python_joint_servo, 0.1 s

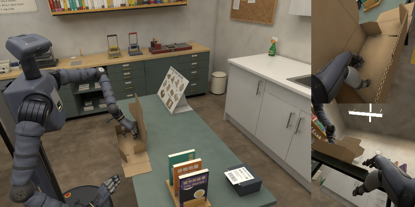R joints -24 25 -3 67 -9 75 35, 336 -280 770, 77 56 -31, 31 9 94, 90, tips 15 -7 125, 21 95 127, 4 101 125, -12 100 122, -28 101 104. L joints 80 30 -123 105 25 -38 77, 475 47 817, 0 1 -100, -79 61 1, 56, tips 15 -14 124, 21 -89 125, 4 -80 125, -12 -82 122, -28 -84 109. Torso joints 748. Base. Camera 390 -1094 1664, 22 86 -47, 96 -27 -6
right.servo_j([-0.422, 0.441, -0.060, 1.162, -0.158, 1.310, 0.605])
right.gripper.move(0.090)
right.move_thumb(0.015, -0.007, 0.125)
right.move_index(0.021, 0.095, 0.127)
right.move_middle(0.004, 0.101, 0.125)
right.move_ring(-0.012, 0.100, 0.122)
right.move_little(-0.028, 0.101, 0.104)
left.servo_j([1.398, 0.520, -2.141, 1.829, 0.442, -0.670, 1.340])
left.gripper.move(0.056)
left.move_thumb(0.015, -0.014, 0.124)
left.move_index(0.021, -0.089, 0.125)
left.move_middle(0.004, -0.080, 0.125)
left.move_ring(-0.012, -0.082, 0.122)
left.move_little(-0.028, -0.084, 0.109)
torso.move(0.748)
base.move(0.000, 0.000, 0.000)

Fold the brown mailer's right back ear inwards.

right.servo_j([-0.499, 0.461, -0.053, 1.317, -0.127, 1.160, 0.675])
right.gripper.move(0.084)
right.move_thumb(0.015, -0.003, 0.124)
right.move_index(0.021, 0.099, 0.126)
right.move_middle(0.004, 0.096, 0.125)
right.move_ring(-0.012, 0.095, 0.122)
right.move_little(-0.028, 0.098, 0.106)
left.servo_j([1.378, 0.512, -2.152, 1.804, 0.440, -0.662, 1.338])
left.gripper.move(0.041)
left.move_thumb(0.016, -0.020, 0.123)
left.move_index(0.021, -0.083, 0.125)
left.move_middle(0.004, -0.081, 0.125)
torso.move(0.747)
